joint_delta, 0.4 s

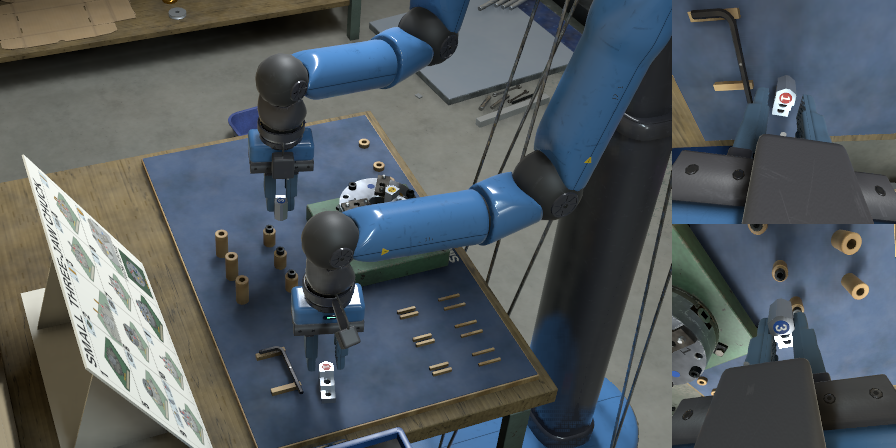R joints -23 11 96 0 -106 -53, 465 -50 124, 1 0 -100, 97 -24 1, 20. L joints 2 9 88 0 -96 -106, 492 230 65, 0 0 -100, -97 24 0, 30. Torso joints 828. Base. Camera 892 1208 1250, -29 -69 -66, -93 35 4

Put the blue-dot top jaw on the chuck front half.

R427355703505437676480 L500499501500500500500 B500500500
